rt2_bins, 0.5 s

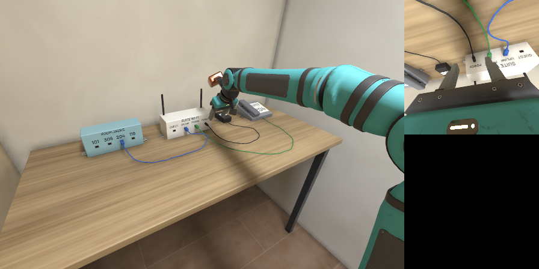R 742 -319 131, 45 -16 -88, 34 94 0, 60. Camera 280 341 498, 55 -66 -51, -76 -65 2

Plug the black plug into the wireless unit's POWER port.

0 113 133 141 130 133 128 115
